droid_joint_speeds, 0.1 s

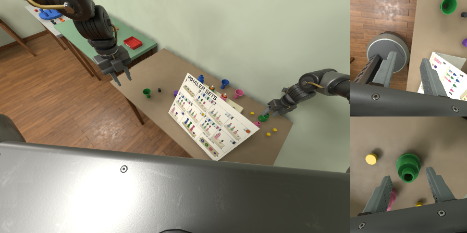R joints 82 54 -114 67 -60 7 -74, 522 -544 908, 0 1 -100, 0 -100 -1, 56. L joints 122 36 -117 118 -72 19 34, 470 261 1171, 0 0 -100, 71 -71 0, 40. Torso joints 863. Camera 114 6 1540, 47 4 -88, 9 -100 0

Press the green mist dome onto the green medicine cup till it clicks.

[-0.31, -0.15, 0.00, -0.29, 0.27, 0.05, -0.06, 0.49, 0.01, 0.01, 0.00, 0.02, 0.00, 0.00, 0.01, 0.64, 0.001]
